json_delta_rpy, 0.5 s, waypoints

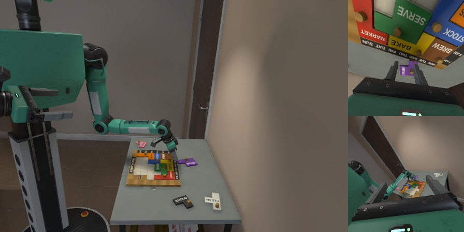R 410 -88 519, 11 98 -17, 94 -16 -30, 110. L 432 516 69, 24 30 -92, -79 62 0, 42. Base. Camera 1020 -366 727, -54 77 -36, 80 60 7

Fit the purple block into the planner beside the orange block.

{"right": {"position": {"x": 0.2, "y": 0.2, "z": 0.0}}, "left": {"position": {"x": 12.7, "y": 69.2, "z": 0.3}, "rotation": {"roll": -0.4, "pitch": -0.1, "yaw": -34.4}}}
